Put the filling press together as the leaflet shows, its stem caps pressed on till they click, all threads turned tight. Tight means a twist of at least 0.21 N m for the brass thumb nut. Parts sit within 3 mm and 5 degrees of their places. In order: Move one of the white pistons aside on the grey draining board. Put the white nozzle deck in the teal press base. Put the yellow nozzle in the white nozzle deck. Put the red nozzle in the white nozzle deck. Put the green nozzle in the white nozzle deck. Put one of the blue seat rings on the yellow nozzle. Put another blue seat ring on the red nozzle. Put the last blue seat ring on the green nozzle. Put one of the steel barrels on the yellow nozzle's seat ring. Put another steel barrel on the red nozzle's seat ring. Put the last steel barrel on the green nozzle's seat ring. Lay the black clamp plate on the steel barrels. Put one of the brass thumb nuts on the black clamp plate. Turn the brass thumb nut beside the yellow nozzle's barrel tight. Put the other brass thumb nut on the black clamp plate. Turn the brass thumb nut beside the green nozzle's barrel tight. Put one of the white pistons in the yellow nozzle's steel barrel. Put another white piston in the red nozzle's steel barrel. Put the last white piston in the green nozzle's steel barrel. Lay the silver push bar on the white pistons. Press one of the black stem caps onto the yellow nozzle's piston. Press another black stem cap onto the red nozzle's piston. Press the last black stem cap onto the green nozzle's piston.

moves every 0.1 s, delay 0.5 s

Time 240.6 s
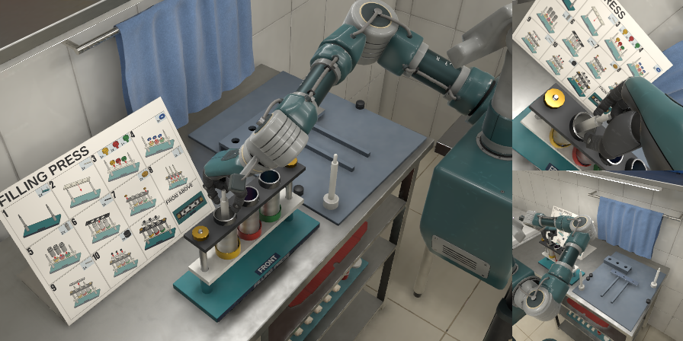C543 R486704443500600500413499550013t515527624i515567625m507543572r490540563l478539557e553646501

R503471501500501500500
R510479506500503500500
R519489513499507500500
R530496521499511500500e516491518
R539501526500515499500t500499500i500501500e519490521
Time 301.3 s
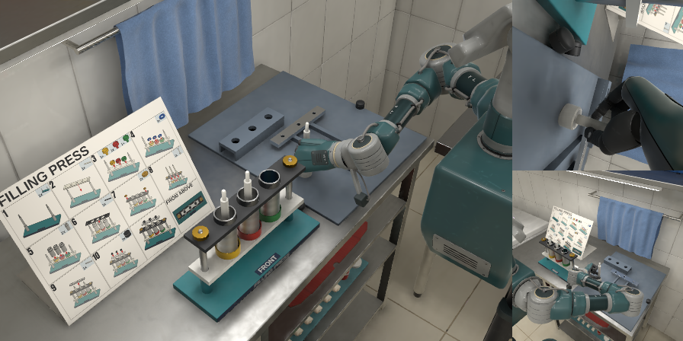C543 R528744519489559580401503484005t517533624i516560626m507545563r490544556l478542551e610698546

Rt499497500m500498508r500498506l500499504
Rt499499500m500498505r500499504l500500503
Ri500501500r500500504l500500503
Rm499500502r500500502
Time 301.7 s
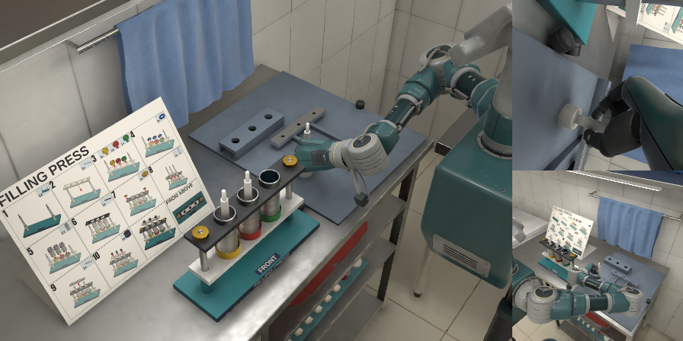C543 R528744519489559580401503484012t517528624i516565625m507545564r490542557l478542552e610698546

Rr500500502l500500502
Rm500501502r500500502
Rr500500502l501500501
R501499498r500499501
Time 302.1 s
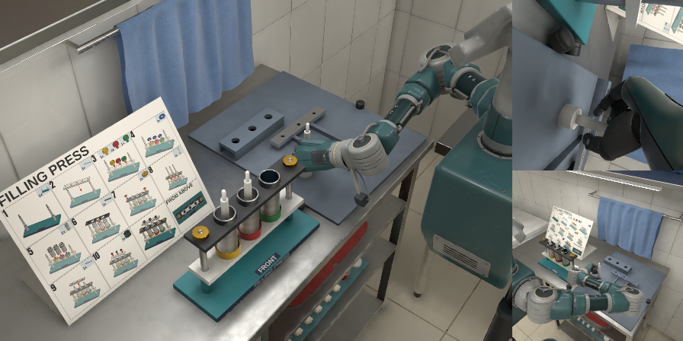C543 R528744519489559580401503484016t515525624i515569625m507542571r490541563l478540557e610698546

R501496491m500501501l501499501
R502493484
R502492479
R502491481
R501484487499500500500t500505499i500495499m500500499r500500499l500500499
R499475494498500500500t500501500i500499500m499500500r499500500l500501500
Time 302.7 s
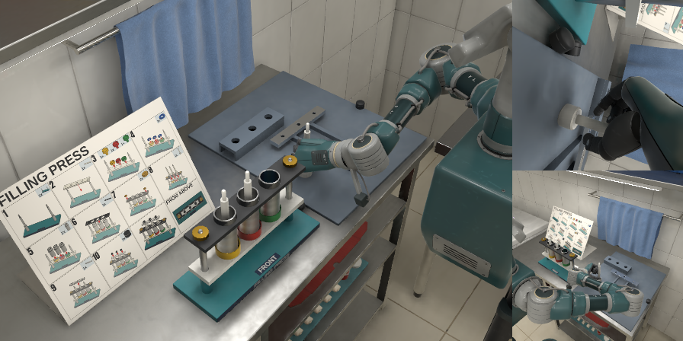C543 R529743519489559580401503484017t515525624i515570626m507543573r490540566l479540559e609698546

R492464495494500499500t500503499i500496499l500500499e494479504
R484457493490501499500t500498500i500501500m500500501r500500501l500500501e489473504
R474456489486501498500
R466460487483500498500
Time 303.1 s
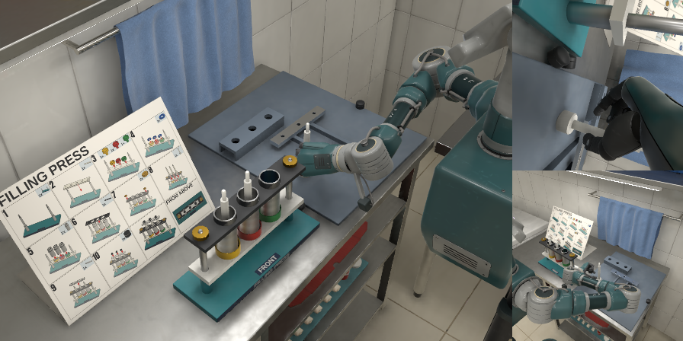C543 R529740512489559580401503484017t515525624i515570625m507544574r490540566l479539560e605699545

R461467486481500498500t500499501
R459473488481500498500
R459479494482500498500
R460482501482500499500i499500500
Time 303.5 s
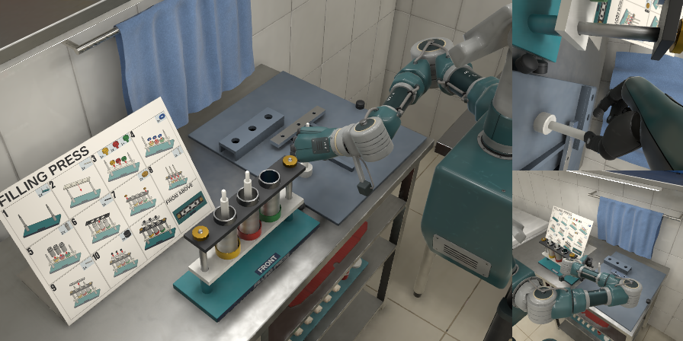C543 R526727510489565575401502484013t515527624i516566625m506543574r490540566l479539559e602692546

R469487511484500499500
R482491519487500499500
R501496521488500499500
R518497518488500499500
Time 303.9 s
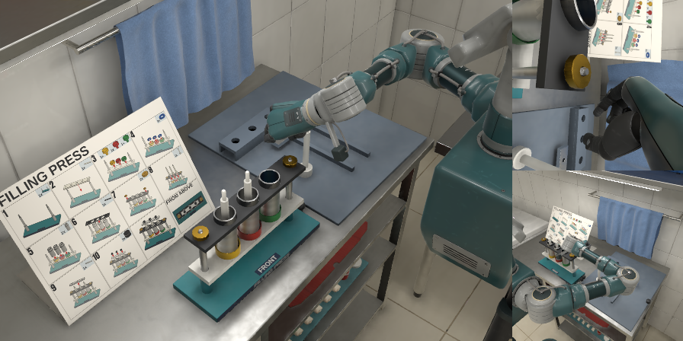C543 R509713503493585553401502483016t515525625i516568625m506544574r490540566l479539560e589685542

R534499517486500499500
R545499516484500499500e552507514
R550500516484500498500e558507512
R549500514486500498500e557503508
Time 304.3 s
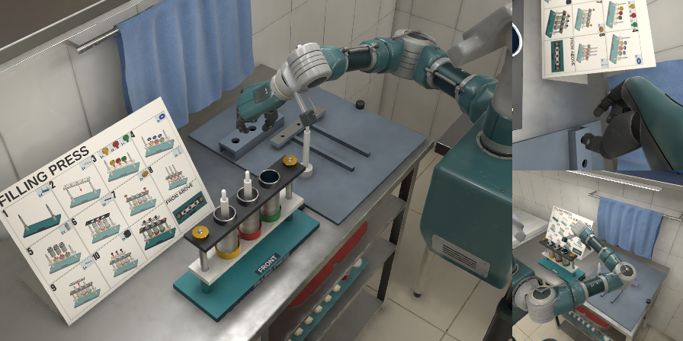C543 R498708507496593535401502483016t515525625i515568625m506544574r490540566l479539560e588685542

R539501510490500498500e546502504
R528501507494500499500e533501501
R515501502e518501500
Re507500500
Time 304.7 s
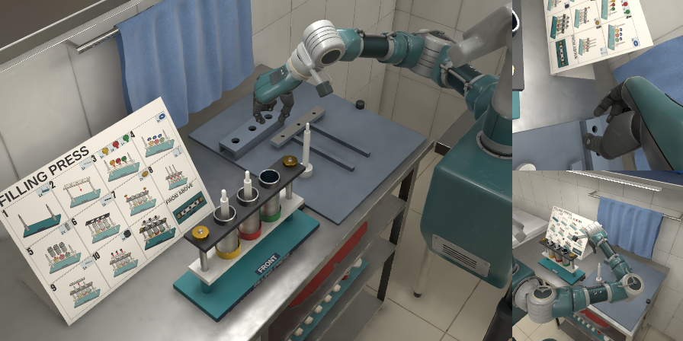C543 R513708515498599513402500483016t515525625i515568625m506544574r490540566l479539560e610688548

R500500499500500499500
hold
hold
R501506500
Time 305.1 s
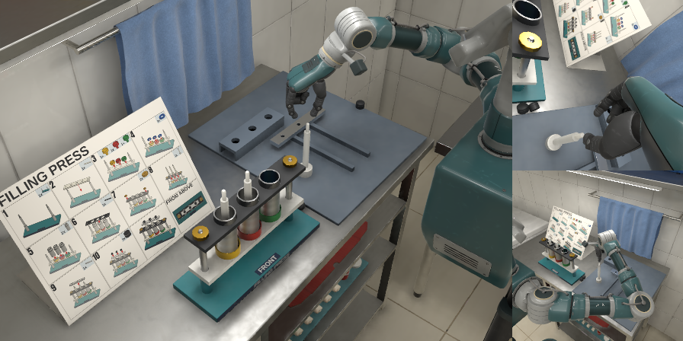C543 R528708519499600500402499483016t515525625i515568625m506544574r490540566l479539560e625689549

R501514501
R501521501
R501522500
R501523499
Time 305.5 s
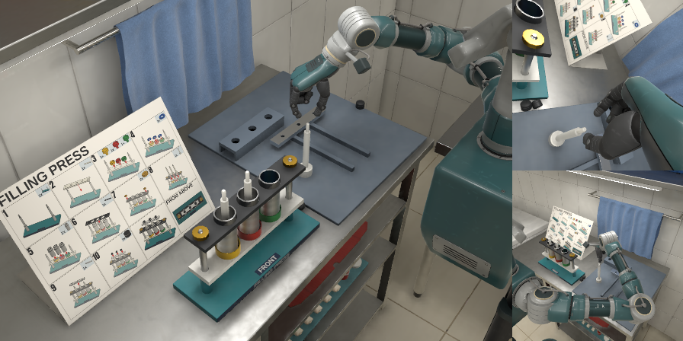C543 R528708520500600500402500483016t515525625i515568625m506544574r490540566l479539560e625689549

R500523498t500503500i500499501
R500521498t500506500i500496501
R500517499t500506500i501495500
R501510499t500506500i501492500
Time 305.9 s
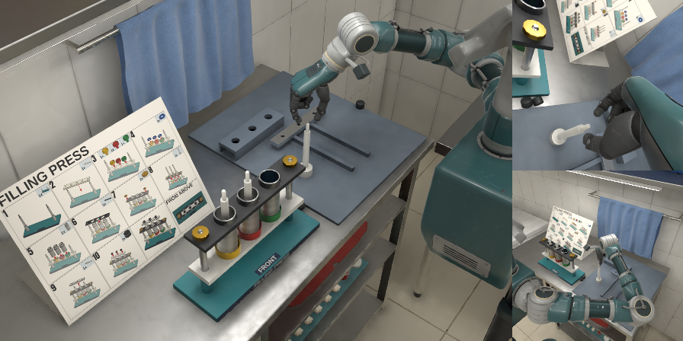C543 R529715520500600500402500483016t515525625i515568625m506544574r490540566l479539560e627692549

Rt500505500i501493500
R500500498t499505500i500494500
Rt500501499i500497499
Rt501505498i501493498m500500499r500500499l500500499
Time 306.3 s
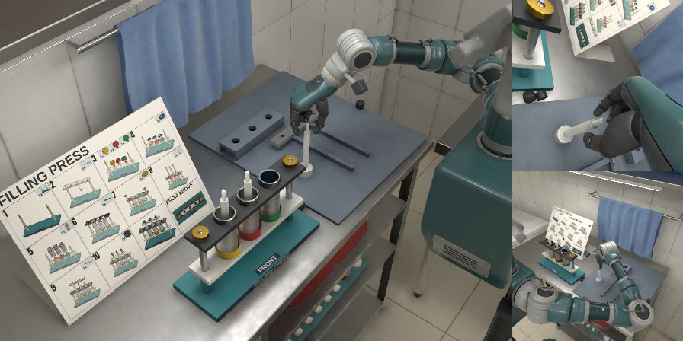C543 R529723520500600500402500483013t515528625i515567626m506544574r490540566l479539560e628695548

Rt501510496i502489496m500500497r500500497l500500497
Rt501513496i502488496l501500497
Rm500500497r500500497
Rm500500497r500500497l501501497
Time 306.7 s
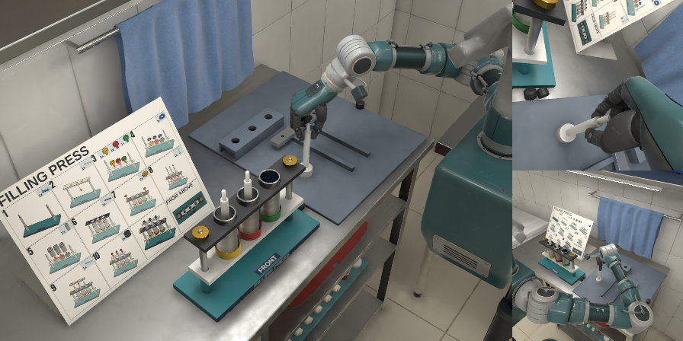C543 R529726520500600500402500483004t515533625i516560626m506544574r490540566l479539560e629696548

Rm500500497r500500497
R500498499m500500497r500500497l500500498
R500488499m500500497r500500497l500500498
R499476498500501500500
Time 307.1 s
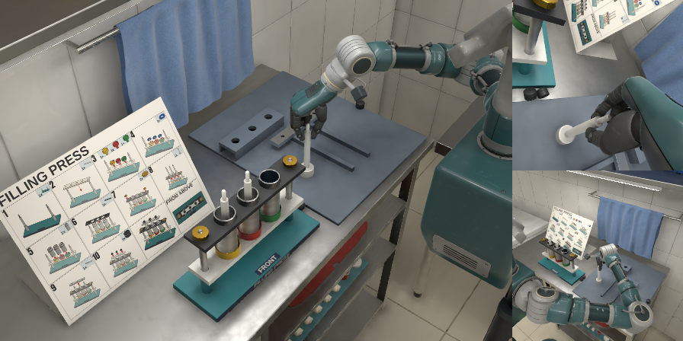C543 R529726520500600500402500483002t515534624i516558626m506544571r490540563l479539557e629696548

R495462496501504500500m500500497r500501498l500501498
R490452493500509500500
R483448489500513500500m500500497r500501498l500501498
R478450484500516500500
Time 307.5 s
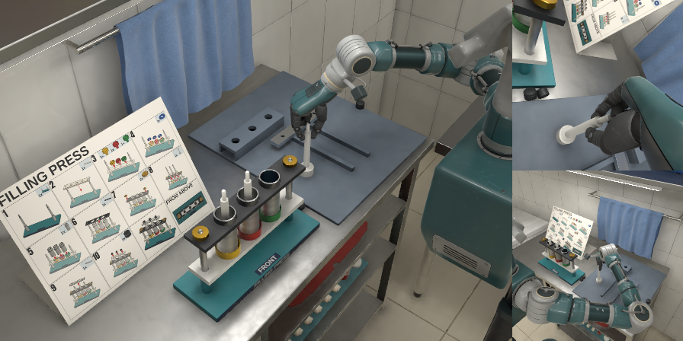C543 R529725520500600500402500483002t515534624i516558626m506544568r490540560l479540555e629696548

R474455479501517499500
R473459474501518500500m500501499r499502499l500501499e452471494
R474462470501519500500
R478464467501519500500
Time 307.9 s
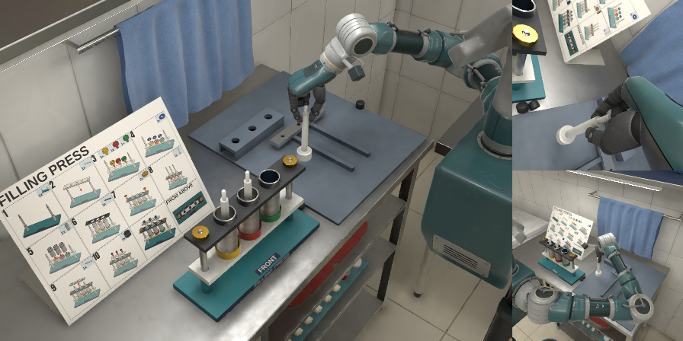C543 R526709519500600500400500491003t515534624i516558626m507544565r491541558l479541552e624691549

R481468462500519500500
R483471458500519501500e458461477
R486477452501519501500e465451474
R490482448501518500500e472441469
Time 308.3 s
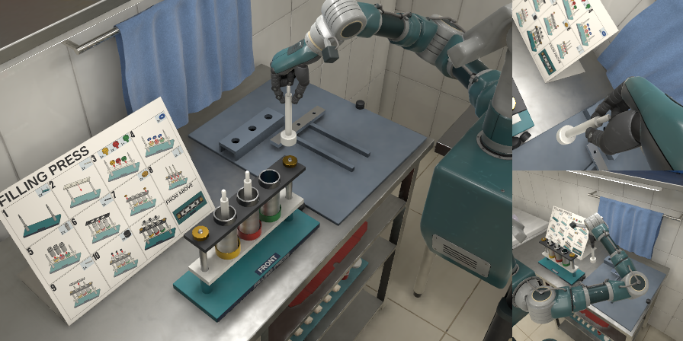C543 R515691510500600500401500517003t515534624i516558626m507545563r490542556l478542551e604680548

R495490445500516500500e478443466
R499497448500514501500e483449465
R501504459500510501500e489462471
R501507472500506500500e494475480
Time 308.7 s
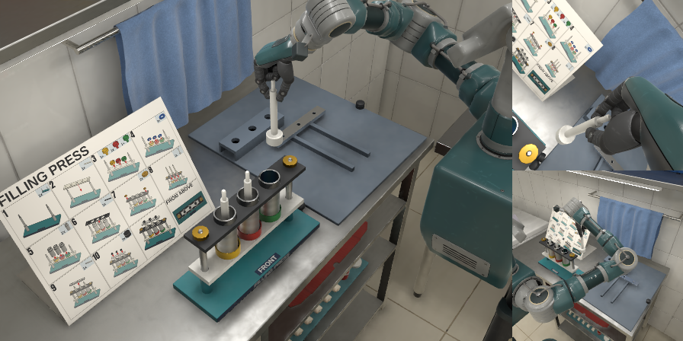C543 R508678494500600500410500543003t515534624i516559626m507545563r490543556l478542550e585666540

R501506486e498488490
R501503495
hold
hold
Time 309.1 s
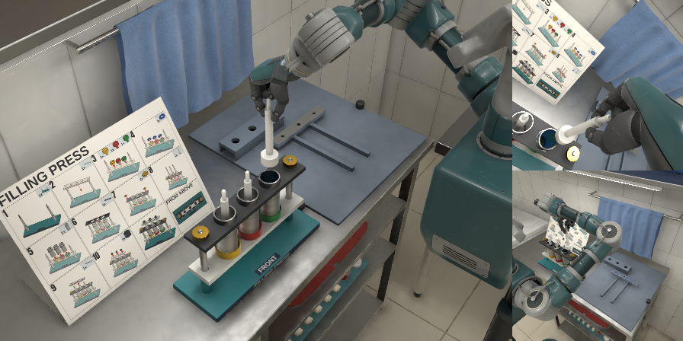C543 R506675473500600501421499562003t515534624i516559626m507545563r490543556l478542550e575642526

hold
R500500499
R499502500
R498503501
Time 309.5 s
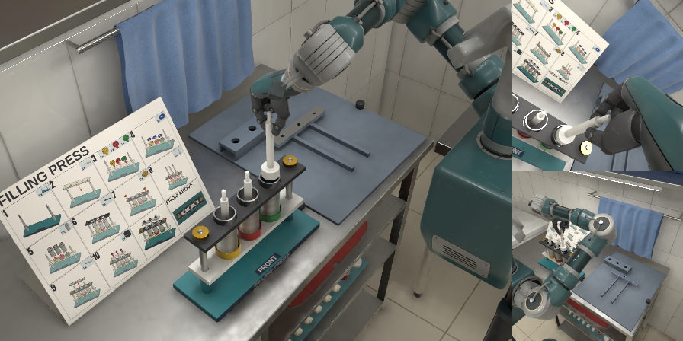C543 R507678468500600501423500564003t515534624i516559626m507545563r490543556l478542550e573635520

R498503501
R499504500
R500505499
R501505499
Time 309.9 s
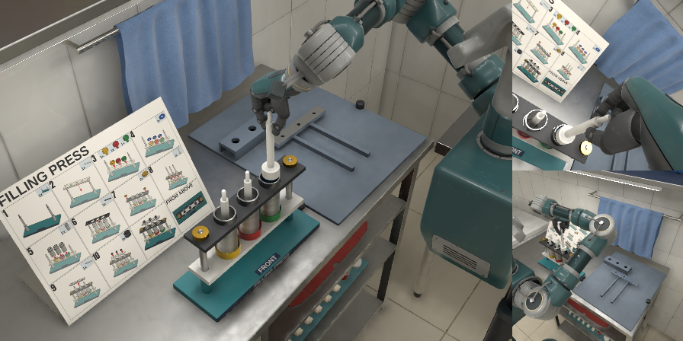C543 R507678468500600500423500564003t515534624i516559626m507545563r490543556l478542550e573635520

R501505499
hold
R500501498
hold
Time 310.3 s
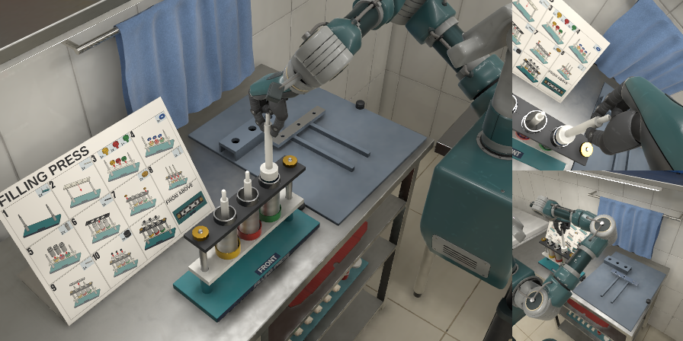C543 R506680469501600500423500564003t515534624i516559626m507545563r490543556l478542550e573637521

Rt502512496r500501500
R500500498
R500508499
R501518499
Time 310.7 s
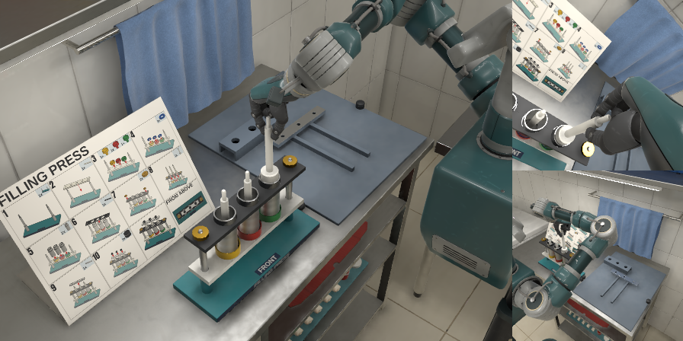C543 R506681469501600500423500564003t515534624i516559626m507545563r490543556l478542550e573637521

R501527499
R501531499
R501532499e496514504
R502532498e496513503
R501525498e496512503
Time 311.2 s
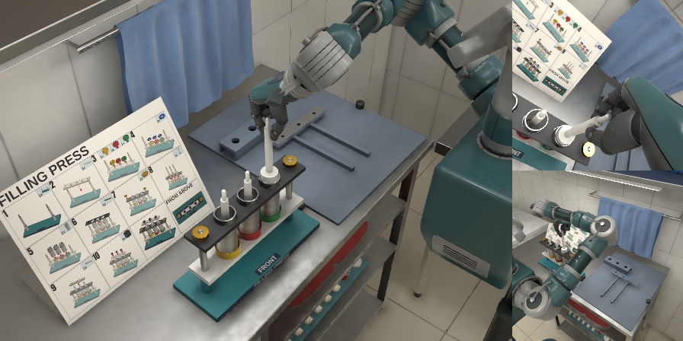C543 R506682469500600500423500564003t516534624i516559626m507545563r490543556l478542550e572638521

R501519498e497510503
R500512499e498506502
R501508499t501509498i501491497
Rt500503499i500496499
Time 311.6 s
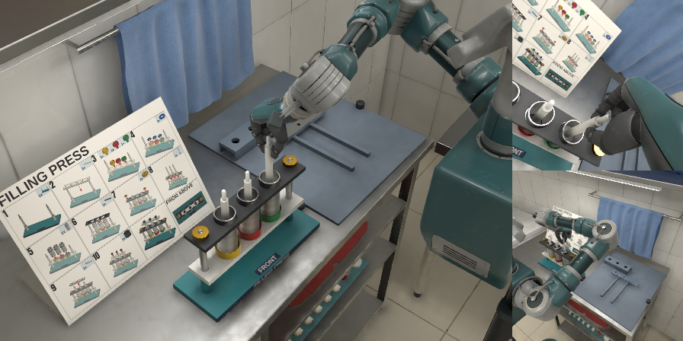C543 R506696469500600500423500564003t516534624i516559626m507545563r490543556l478542550e570645523

Rt500499500i500501500
R500500499
Rt500499500i500502500
Rt500498500i500502500
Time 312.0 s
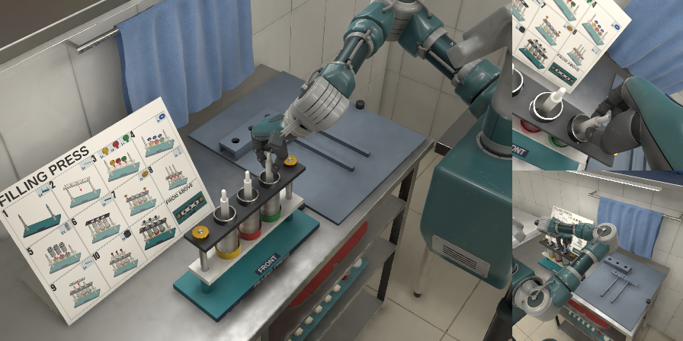C543 R506704469500600500423500564003t516534624i516559626m507545563r490543556l478542550e569648524

R500500498t500495500i499506500m500500501r500499501l500500501
Rt500494500i499507500m500498504r500498503l500498504
Rt500496500m500497505r500497505l501498506
Rt500499500i500502500m500500505r500499506l500499503
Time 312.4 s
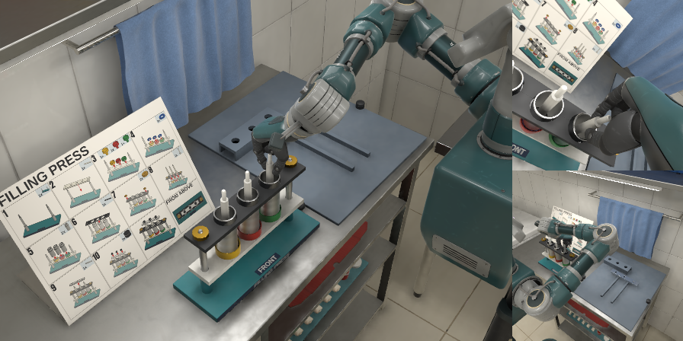C543 R507704469500600500423500564005t516532624i516560626m507545563r490543556l478542550e569648524

Rm500500504l501498503
Rr500501503l501499503
Rm500500502r500500502l501499503
Rm500500502r500500502
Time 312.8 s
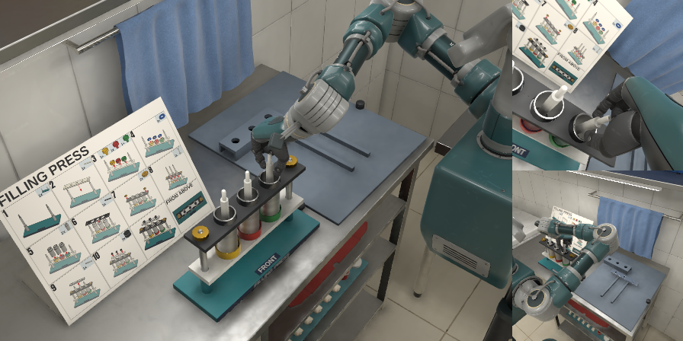C543 R507704469500600500423500564012t515528624i515565626m507544564r490542557l478541552e569648524

Rl500500502
R500499499m499500502r500499501l500500501
R500489499m499500502r500499501
R500477499m500500502
